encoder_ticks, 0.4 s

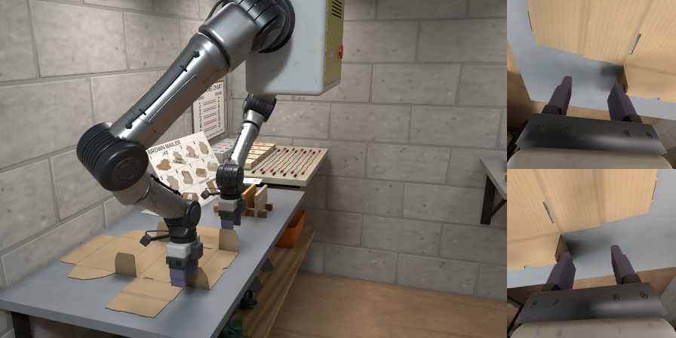R joints 39 35 -110 99 31 -59 89, 253 -168 68, 0 -2 -100, 1 -100 2, 60. L joints 42 35 -115 99 32 -57 94, 250 176 68, 0 3 -100, 1 -100 -3, 60. Torso joints 635. Base. Camera -247 1085 639, 31 -91 -27, -95 -32 -1
2491,2450,802,3172,2403,1374,3063,60,2531,2446,739,3177,2408,1397,3121,60,635,0,0,2048

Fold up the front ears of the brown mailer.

2468,2355,807,3090,2407,1366,3078,60,2502,2353,751,3096,2416,1387,3134,60,636,0,0,2048
